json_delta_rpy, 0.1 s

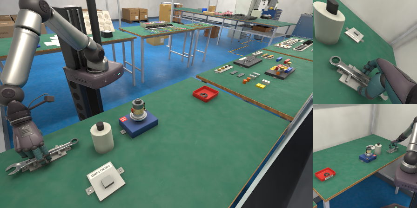R 287 -528 28, 0 0 -100, 92 -39 0, 42, tips 15 18 125, 24 75 126, 6 75 126, -10 40 60, -22 40 55. Base. Camera 810 -679 542, -35 74 -58, 89 46 4

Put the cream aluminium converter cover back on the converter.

{"arm": {"grip": 0.45, "index": {"index_x": -1.0, "index_y": -0.5, "index_z": 0.1}}}
